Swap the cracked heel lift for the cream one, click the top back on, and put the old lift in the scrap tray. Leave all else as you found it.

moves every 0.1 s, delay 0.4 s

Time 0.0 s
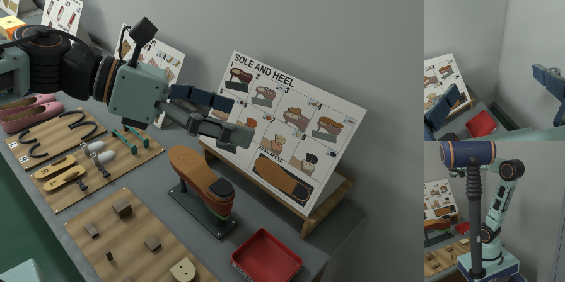C540 R508567345594535499511468406138e397538271

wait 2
B499500500
B498500500
B497500500
B496500500
B495500500
B494500500
B493500500
B492500500
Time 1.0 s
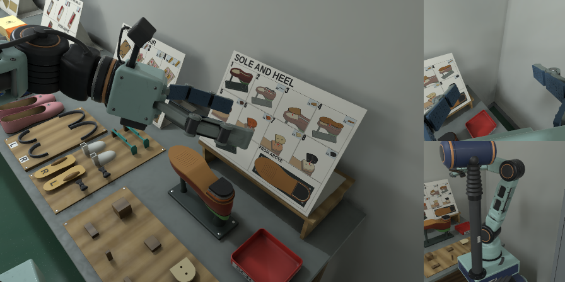C540 R508567345594535499511468406138e396538271

B492500500
B491500500
B491500500
B490500500
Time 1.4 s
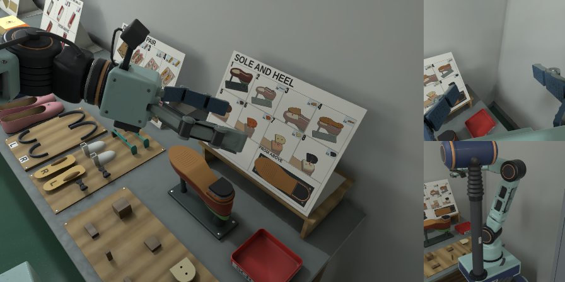C540 R505567343594535499511468406138e394538269

B490500500
B489500500
B489500500
B490500500
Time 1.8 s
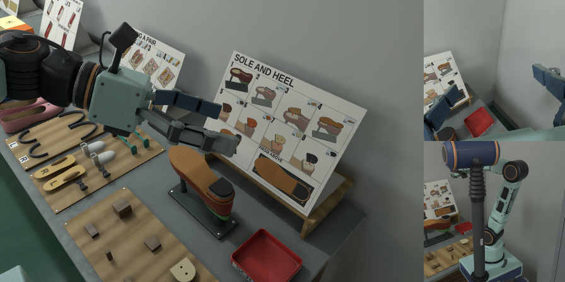C540 R502567341594535499511468406138e391538267

B490500500
B490500500
B489500500
B490500500
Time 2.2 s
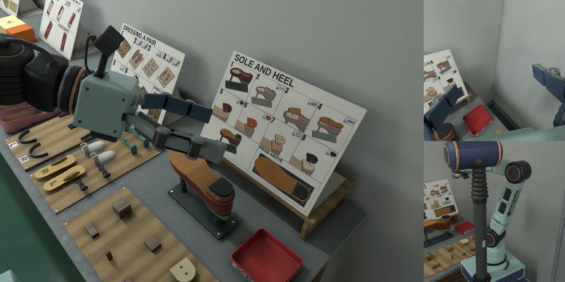C540 R498567338594535499511468406138e387538264

B491500500
B491500501
B492500501
B493500500
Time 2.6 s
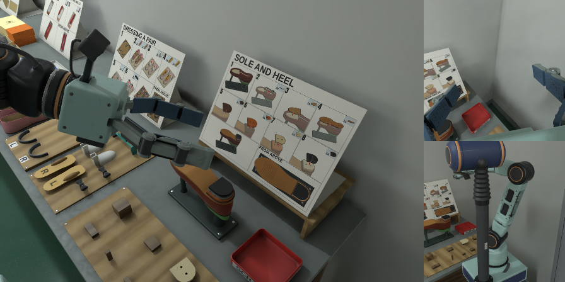C540 R495567335594535499511468406138e383538262

B494500499
B494500500
B495500500
B496500500
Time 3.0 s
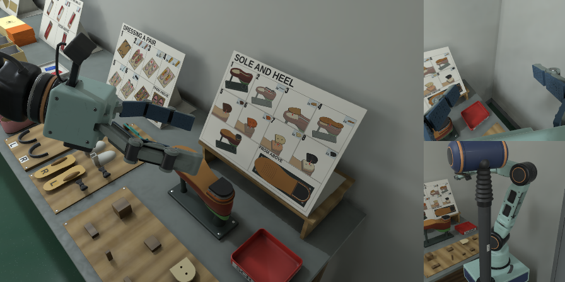C540 R492567334594535499511468406138e380538259

B497500500
hold
B499500500
hold
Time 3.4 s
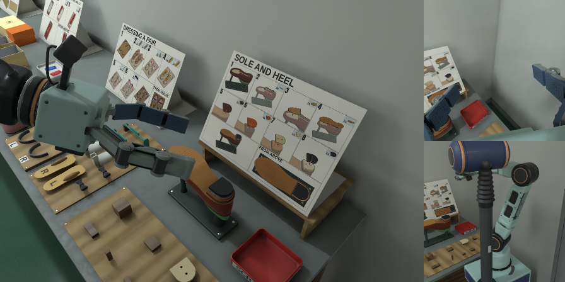C540 R489567332594535499511468406138e378538258

hold
hold
hold
hold
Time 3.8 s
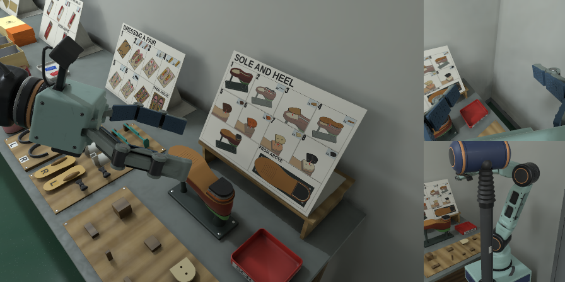C540 R489567331594535499511468406138e377538258

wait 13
R501505503500499501460
R502512508500498503460
R504520514501496505460
R505526518501494506460
R506534522501492508461
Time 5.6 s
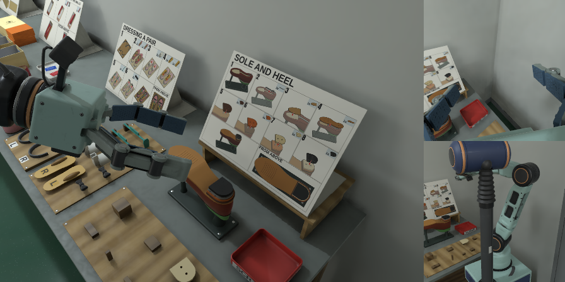C540 R489568331594535499511468406138e377538258

R506540527501491510500
R507541528501491510500
R507541527502491510500
R507541527502491510500
